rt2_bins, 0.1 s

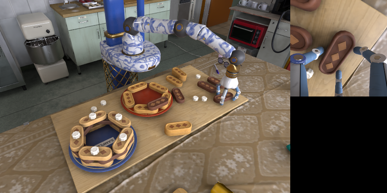R 681 213 29, 2 0 -100, 98 -17 2, 85, tips 0 -50 147, 43 25 147, -44 25 147. Base. Camera 1100 -638 706, -64 45 -62, 58 81 -1

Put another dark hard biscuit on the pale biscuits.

0 128 128 128 128 128 128 143 128 129 128 128 128 128 128 128 128 128 128 128
